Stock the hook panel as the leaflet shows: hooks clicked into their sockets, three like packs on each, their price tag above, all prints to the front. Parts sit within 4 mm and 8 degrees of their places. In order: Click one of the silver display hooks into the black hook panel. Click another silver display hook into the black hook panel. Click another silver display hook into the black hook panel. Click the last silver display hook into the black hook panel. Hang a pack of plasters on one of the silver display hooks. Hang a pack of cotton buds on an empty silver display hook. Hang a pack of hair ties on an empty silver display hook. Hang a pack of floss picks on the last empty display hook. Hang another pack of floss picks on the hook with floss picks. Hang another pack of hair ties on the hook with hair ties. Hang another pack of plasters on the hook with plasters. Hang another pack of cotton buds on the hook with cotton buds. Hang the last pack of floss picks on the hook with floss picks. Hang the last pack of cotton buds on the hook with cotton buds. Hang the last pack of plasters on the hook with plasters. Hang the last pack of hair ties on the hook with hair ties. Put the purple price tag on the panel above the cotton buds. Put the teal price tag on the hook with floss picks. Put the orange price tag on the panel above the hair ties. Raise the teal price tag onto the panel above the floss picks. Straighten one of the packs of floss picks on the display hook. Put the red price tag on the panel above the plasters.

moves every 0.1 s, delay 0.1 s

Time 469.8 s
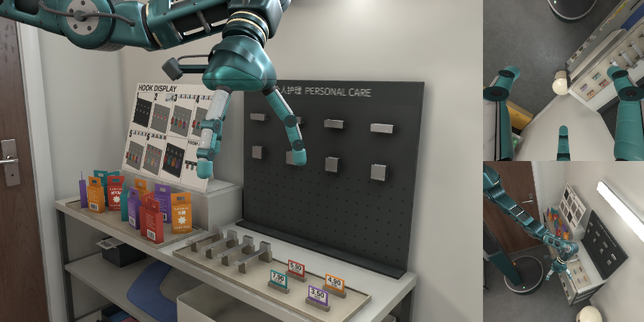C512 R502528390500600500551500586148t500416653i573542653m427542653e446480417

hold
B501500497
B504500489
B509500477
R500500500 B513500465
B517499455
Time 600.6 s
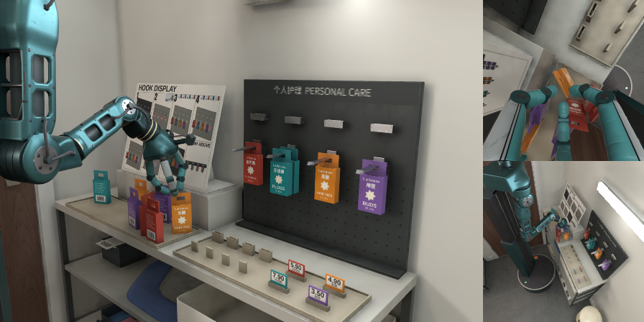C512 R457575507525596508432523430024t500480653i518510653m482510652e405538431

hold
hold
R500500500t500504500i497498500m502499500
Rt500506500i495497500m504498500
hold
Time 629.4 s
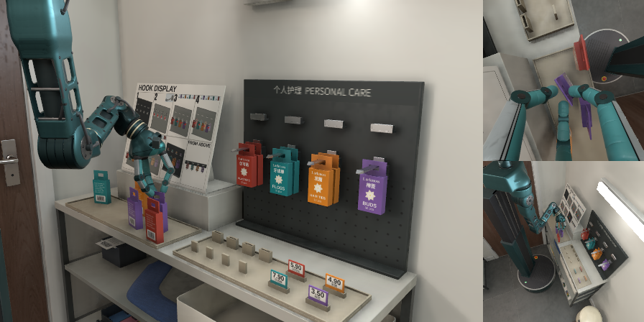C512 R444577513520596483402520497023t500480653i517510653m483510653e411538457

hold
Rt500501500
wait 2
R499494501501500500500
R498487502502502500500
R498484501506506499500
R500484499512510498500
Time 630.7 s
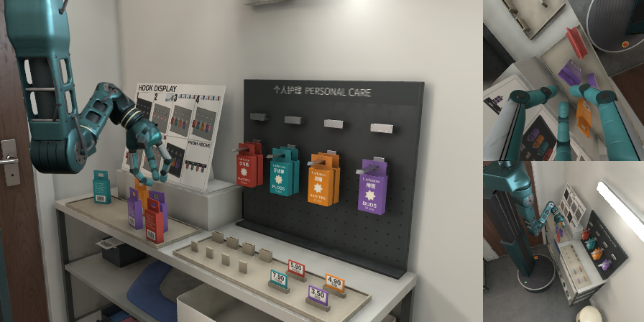C512 R444568513522596515408516535024t500480652i518510652m483510652e410539449

R502491506530525508500
R501491507529526510500
R501491507528526512500
R501490506527527514500
R502490506526527516500
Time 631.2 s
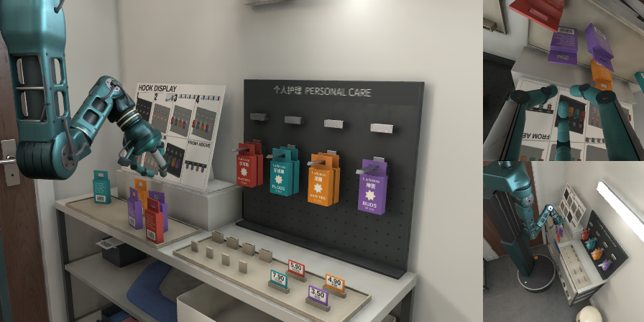C512 R445563517525581553435473571024t500480652i518510652m483510652e409539440

R503491505524528517500
R503492504522528518500
R503493503520529519500
R504495502518529520500
R505497500517530521500
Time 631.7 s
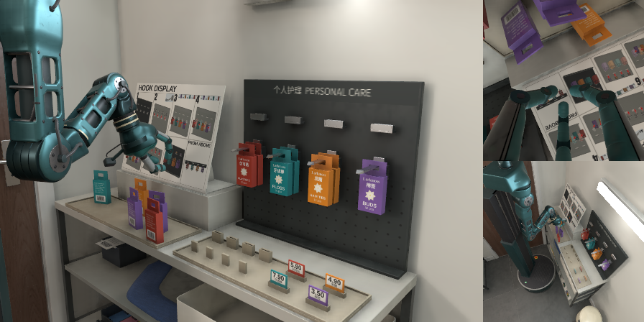C512 R447558520535563569490429570024t500480652i518510652m483510652e408539436

R504499498515530522500
R503502497513530523500
R503503497511531524500
R502505496509531525500
R501507495507531525500
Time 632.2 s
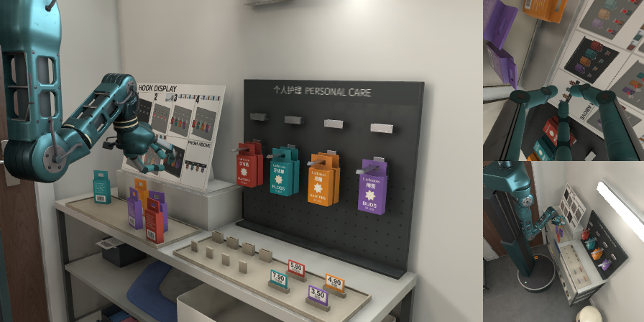C512 R449558519547562562554424536024t500480652i518510652m483510652e407539436

R500508494505531525500
R499509493503531525500
R498509493502530525500
R497510493500531526500
R496509494498531526500
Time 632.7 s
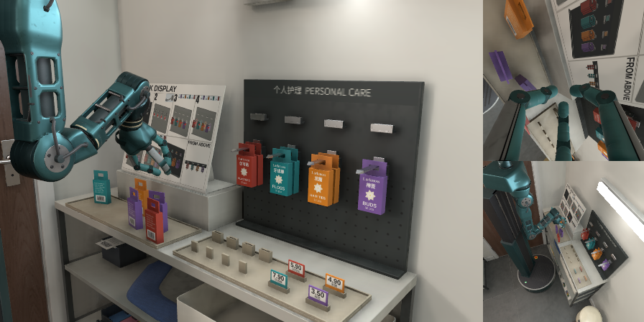C512 R449563515544580541589457487024t500480652i518510652m483510652e408539440

R496509495496531525500
R497508495494532524500
R499507496493532523500
R500506497492530520500
R501505498492528517500
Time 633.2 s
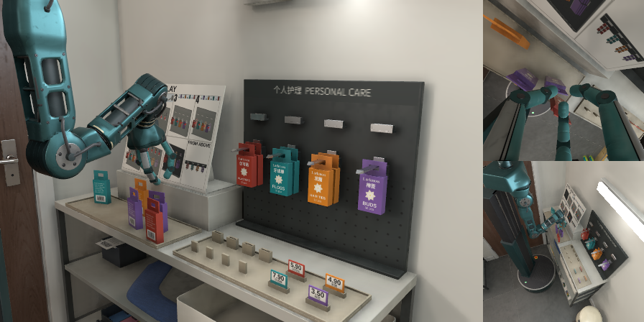C512 R446568512519597514578494437024t500480652i518510652m483510652e412539446

R502503499494522513500
R502502500496516508500
R501501500497509504500
hold
hold
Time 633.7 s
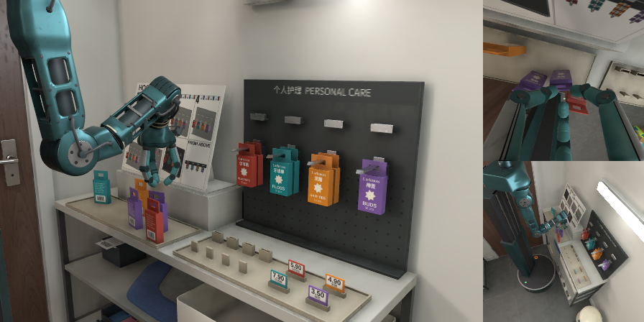C512 R447569511500600500551500414024t500480652i518510652m483510652e416538450

R498503500500499500500
R497508500501497500500
R496514501501496500500
R497517501500497499500
R498513500
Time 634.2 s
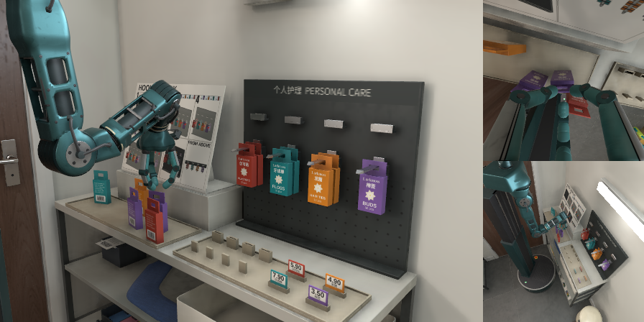C512 R445573511500600500553501415024t500480652i518510652m483510652e415539449

R499506500
R500502500
hold
hold
Rt500503500i498499500m502499500
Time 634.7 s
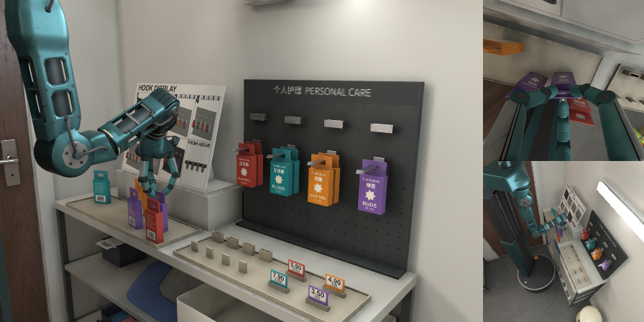C512 R445576511501600500554500416024t500480652i518510652m483510652e414539448

Rt500505500i496498500m503498500
Rt500505500
Rt500505500i496498500m504498500
Rt500505500i496498500m504498500
Rt500505500i496498500m504498500
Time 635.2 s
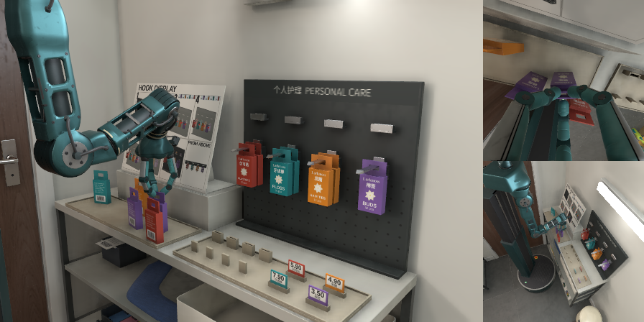C512 R445576511501600500554500416014t500487653i514508652m486508652e414539448

Rt500505500i496497500m504498500
Rt500505500i495497500m504498500
Rt500505500i495497500m504498500
Rt500500499i495497500m499500500
Rt500502499i498499499m503499499
